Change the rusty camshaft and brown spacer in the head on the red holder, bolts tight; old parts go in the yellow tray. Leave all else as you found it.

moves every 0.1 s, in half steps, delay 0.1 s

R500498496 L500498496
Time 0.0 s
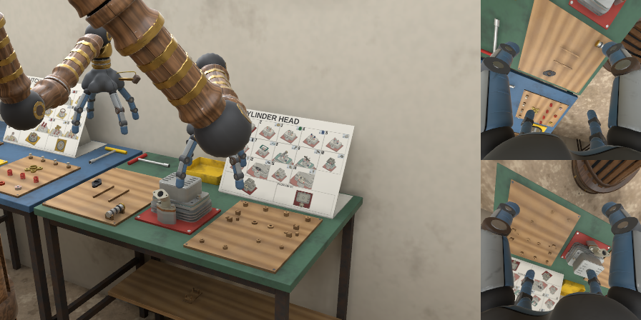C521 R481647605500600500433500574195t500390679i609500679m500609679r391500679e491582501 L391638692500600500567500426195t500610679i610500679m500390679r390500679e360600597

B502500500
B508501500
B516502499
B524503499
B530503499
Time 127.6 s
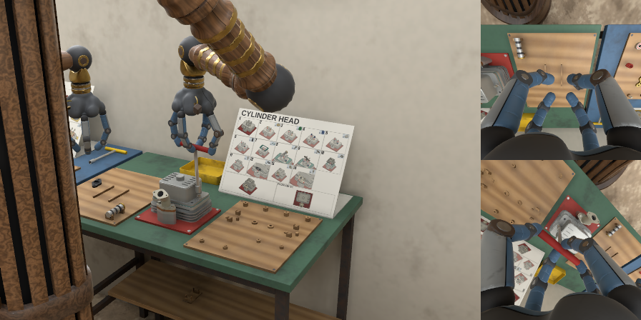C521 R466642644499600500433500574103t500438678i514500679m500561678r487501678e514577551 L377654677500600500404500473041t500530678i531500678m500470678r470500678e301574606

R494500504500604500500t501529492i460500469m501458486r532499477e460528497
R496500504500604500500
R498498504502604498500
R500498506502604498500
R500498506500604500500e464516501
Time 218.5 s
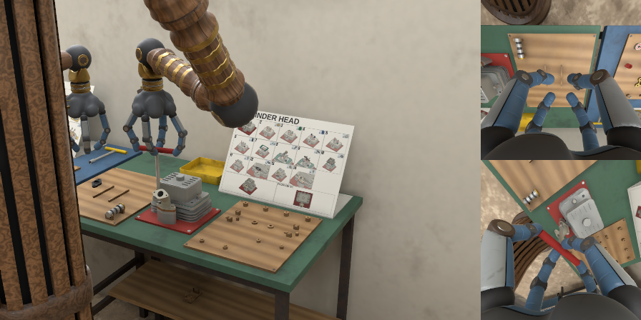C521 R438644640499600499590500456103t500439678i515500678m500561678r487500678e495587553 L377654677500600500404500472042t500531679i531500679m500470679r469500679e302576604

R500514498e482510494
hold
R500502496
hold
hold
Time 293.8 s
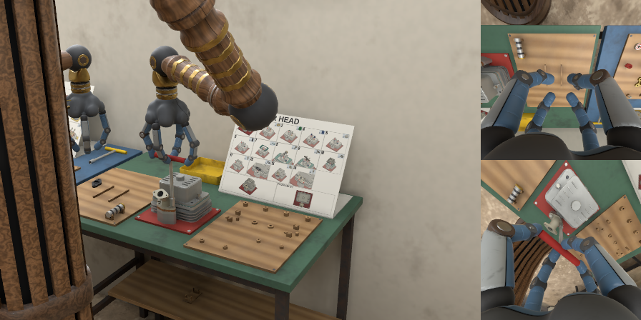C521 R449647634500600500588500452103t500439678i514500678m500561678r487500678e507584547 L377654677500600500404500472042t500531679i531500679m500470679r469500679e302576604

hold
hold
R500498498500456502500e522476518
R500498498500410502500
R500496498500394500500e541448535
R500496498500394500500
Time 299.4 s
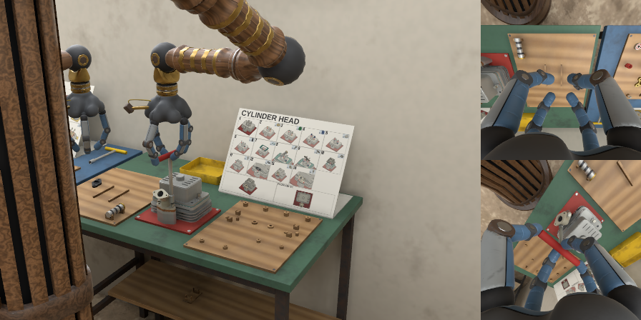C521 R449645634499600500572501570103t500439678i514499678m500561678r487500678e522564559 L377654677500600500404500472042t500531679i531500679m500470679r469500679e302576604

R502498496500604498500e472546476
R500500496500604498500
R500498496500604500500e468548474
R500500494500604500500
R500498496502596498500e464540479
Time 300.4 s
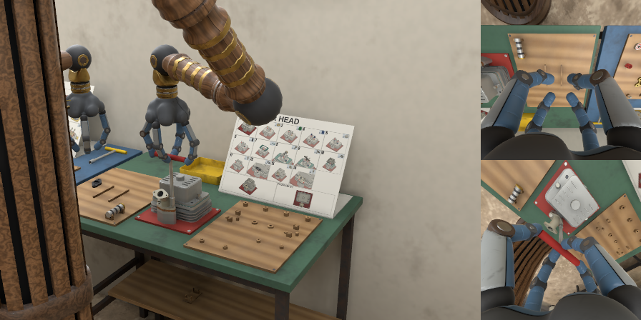C521 R449647634500600500587500451103t500439678i514499678m500561678r487500678e510582549 L377654677500600500404500472042t500531679i531500679m500470679r469500679e302576604

hold
hold
R498498498500456500500e516478518
R498498498500414500500e532458532
R500498498500400500500
R500498498500398502500e532450532
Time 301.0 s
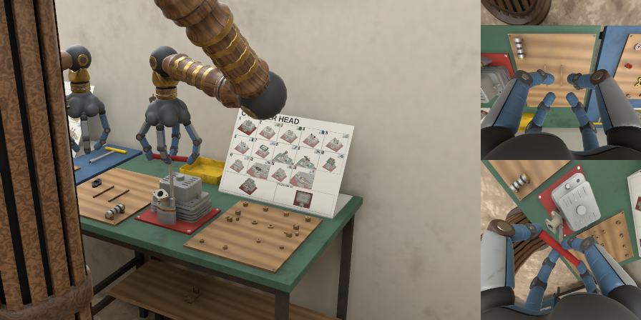C521 R449647634501600500600499492103t500439678i514499678m500561678r487500678e515575553 L377654676500600500404500472042t500531679i531500679m500470679r469500679e302576604

R500496498500400502500
R500496498500400502500e526450532
R500496498500400502500
R500496498500400502500e518450532
R498498496500398500500
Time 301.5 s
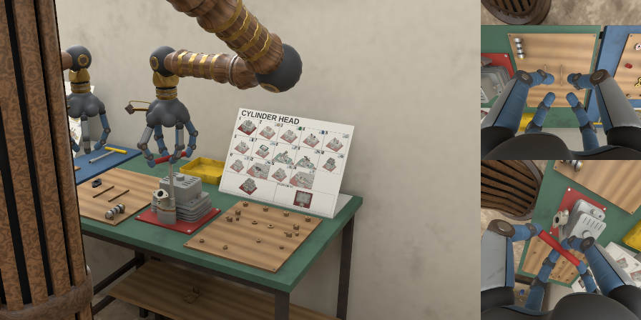C521 R449647634500600500562500578103t500439678i514499678m500561678r487500678e523561561 L377654677500600500404500472042t500531679i531500679m500470679r469500679e302576604

R498498496500398500500e510450532
R500496498500400500500
R500496498500400500500e506454528
R500496496500400502500
R500496496500400502500e502456526
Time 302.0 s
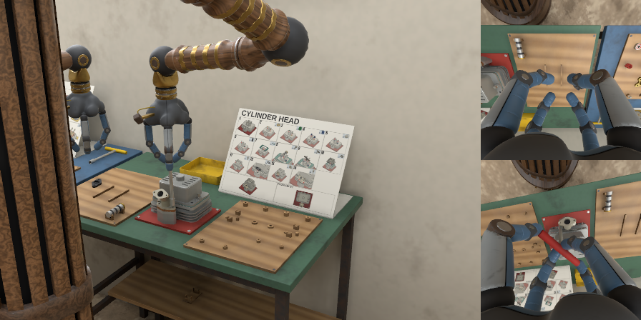C521 R449647634500600500470500595103t500439678i514499678m500561678r487500678e526549568 L377654677500600500404500472042t500531679i531500679m500470679r469500679e302576604

R500496498500402500500
R498496498502404500500e498458526
R498496496500404502500
R500496496500404502500
R500498496500404502500e494466520
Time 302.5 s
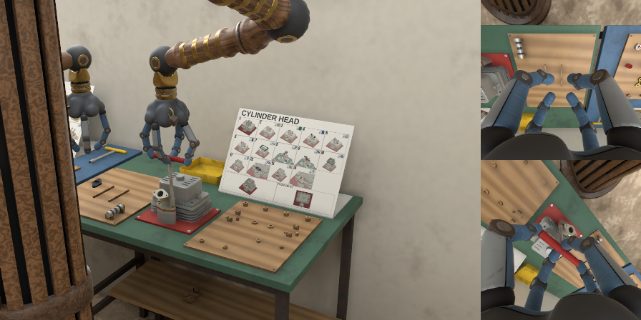C521 R449647633500600500405500531103t500439678i514499678m500561678r487500678e526538575 L377654677500600500404500472042t500531679i531500679m500470679r469500679e302576604

R498496496502404502500
R498496496502404502500e494468518
R500496496500404500500
R500496496500404500500e492470516
R500498496500404502500
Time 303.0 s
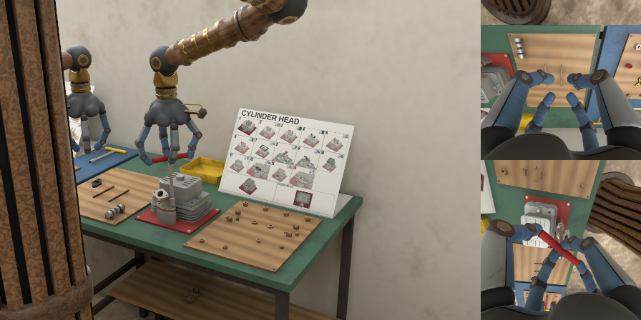C521 R449647633501600500418501442103t500439678i514499678m500561678r487500678e524528580 L377654677500600500404500472042t500531679i531500679m500470679r469500679e302576604

R500496496500404502500e492474514
R502496496500404500500
R502496496500404500500e490474514
R500496498500404500500
R500496498500404500500e486480514
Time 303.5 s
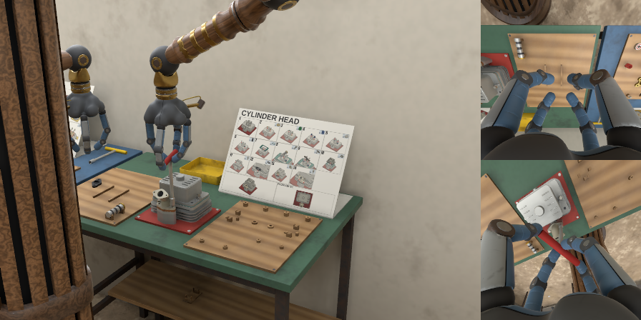C521 R449647633500600500498500400103t500439678i514499678m500561678r487500678e522521583 L377654677500600500404500472042t500531679i531500679m500470679r469500679e302576604

R500498498500406500500
R502498498500420500500e490482510
R500500496500464502500
R500502496500502502500
hold
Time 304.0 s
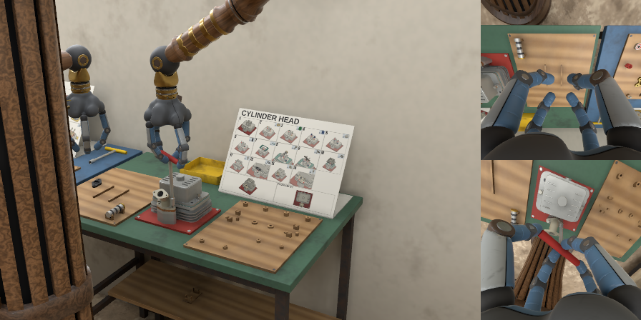C521 R449647633500600500556500417103t500439678i514499678m500561678r487500678e521518585 L377654677500600500404500472042t500531679i531500679m500470679r469500679e302576604

R500500498502504500500
hold
hold
R500496496
R500490496
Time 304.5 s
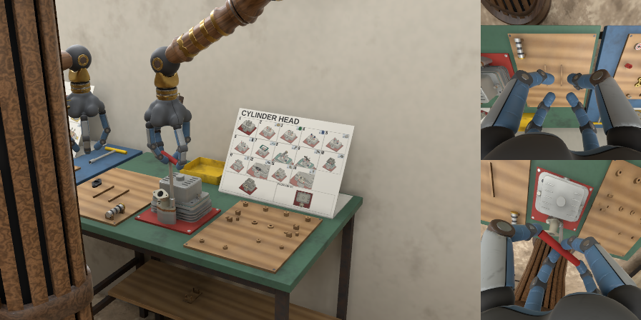C521 R449647633500600500554500416103t500439678i514499678m500561678r487500678e521518585 L377654677500600500404500472042t500531679i531500679m500470679r469500679e302576604

R500486498
R500480498
R500464496
R500444496e510462500
R500424498e508450502
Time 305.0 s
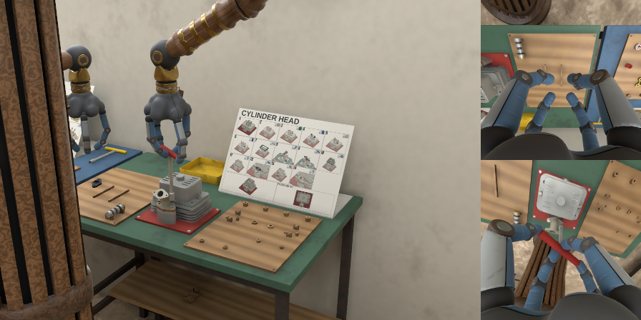C521 R449639633500600501554501416103t500439678i514499678m500561678r487500678e523513585 L377654677500600500404500472042t500531679i531500679m500470679r469500679e302576604

R504418492500502500500e516444496
R521434462498516500500e532454482
R541460429498530500500e551468463
R559482405500540500500e571482443
R568494389500546500500e575490433
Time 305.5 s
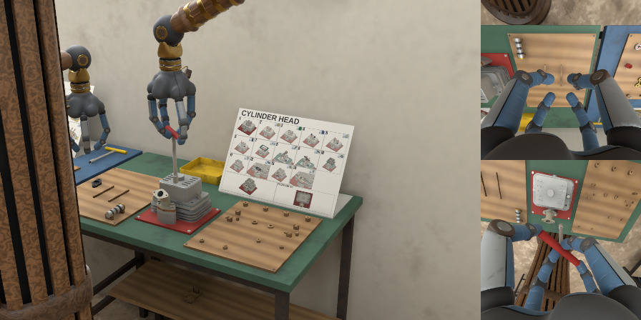C521 R457625620500600501535501407103t500439678i514499678m500561678r487500678e535501576 L377654677500600500404500472042t500531679i531500679m500470679r469500679e302576604

R568500385498548502500e577498423
R566504385498548500500e575504417
R564508387498548500500t501529492i464500472e569506413
R564512387498548500500e565512405 L502498498
R566516387498548500500 L522498492
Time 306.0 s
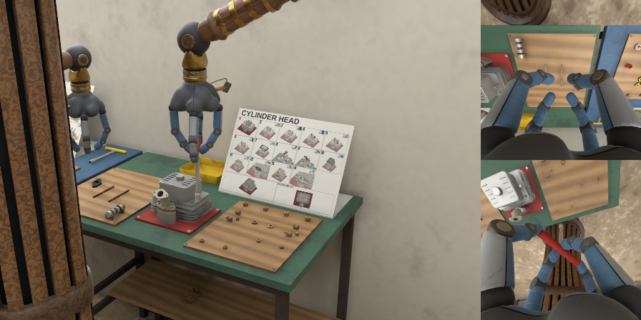C521 R475627589499600501489501401103t500439678i514499678m500561678r487500678e556502550 L377653676500600500404500472042t500531679i531500679m500470679r469500679e302576604

R568518387498548500500 L550496483
R568520385498548500500 L582494473
R568520385498546500500 L606492466
R566520387498546500500 L615492464e567546543
R566518389498548498500 L619492464e577546543
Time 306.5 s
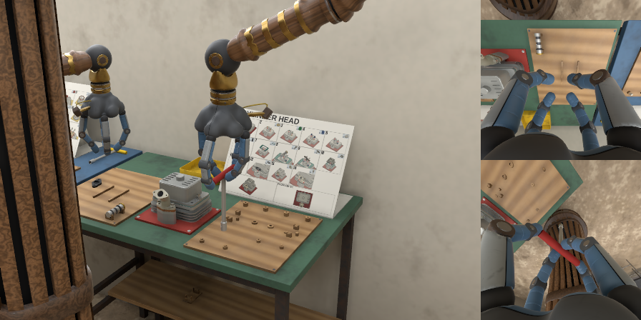C521 R494632558499600501446500416103t500439678i514499678m500561678r487500678e570508511 L400652669500600500404500472042t500531679i531500679m500470679r469500679e314585611

R566518389498548498500 L621492464e589548537
R564520387498548500500 L621492464
R564520387498548500500 L621492464
R564518389498546498500 L617492464
R559516401498540498500e466486357 L606496466e598538509
